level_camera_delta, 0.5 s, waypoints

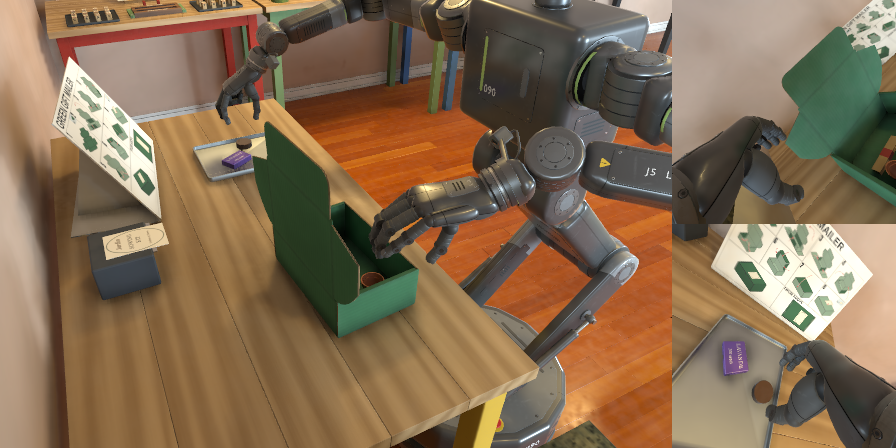R -262 587 1311, 1 100 0, -96 1 -27, 62, tips 15 8 124, 24 85 126, 6 85 125, -10 40 66, -22 39 60. L 96 452 566, -40 92 -3, 91 40 9, 73, tips 15 -3 124, 21 -91 126, 4 -91 125, -13 -91 122, -27 -92 108. Base. Camera 1463, 0 59 81, 100 1 0

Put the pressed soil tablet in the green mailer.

R498564504500481501501t500500500i500500500m500500500r500500500l500500500 L500500500500500500499t500500500i500500500m500500500r500500500l500499500 B500500500
